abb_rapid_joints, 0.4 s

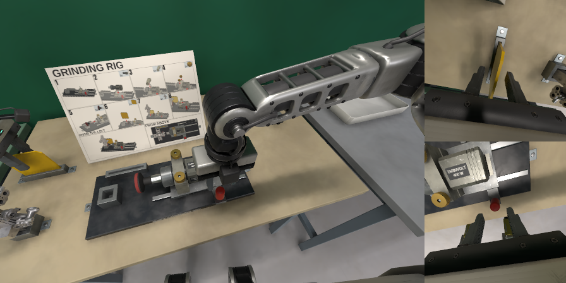R joints 92 25 -100 125 -94 82 91, 297 -45 135, 0 0 -100, 17 -99 0, 44. L joints -57 124 15 76 -55 54 -84, 440 500 89, 0 0 -100, -98 -18 0, 40. Torso joints 428. Base. Head -5 50. Camera 117 -7 497, 64 -6 -77, -9 -100 0
T_ROB_R: MoveAbsJ [91.6,24.9,-99.8,125.0,-94.0,81.5,90.5], vmax, fine, tool0;
T_ROB_R: g_MoveTo 44.1;
T_ROB_L: MoveAbsJ [-56.8,124.1,15.2,75.9,-54.8,53.8,-84.0], vmax, fine, tool0;
T_ROB_L: g_MoveTo 40.2;
Set_torso [428.0];
Set_base [0.0,0.0,0.0];
Set_head [-5.3,50.0];

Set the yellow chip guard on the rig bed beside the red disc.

T_ROB_L: MoveAbsJ [-57.0,124.0,15.2,75.8,-54.8,53.6,-84.1], vmax, fine, tool0;
T_ROB_L: g_MoveTo 0.2;
Set_base [-0.1,0.0,0.0];
Set_head [-5.2,49.9];
